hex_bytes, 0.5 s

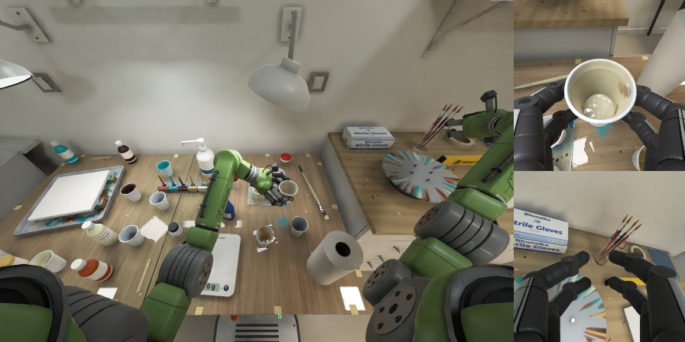R 700 330 514, 36 50 79, 88 -47 -10, 22, tips 18 -19 146, 18 19 146, -18 19 146, -18 -19 146. L 111 538 372, 81 59 -7, -9 1 -100, 49, tips 18 33 146, 18 -32 146, -18 -30 146, -18 30 146. Base. Head 0 48. Camera 754, 0 74 67, 100 0 0

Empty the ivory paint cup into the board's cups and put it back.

8007FE80E800800800D458008008008008008008008008008008008005363857208F349A952B99800800800800800800800800800800800800800800800800800
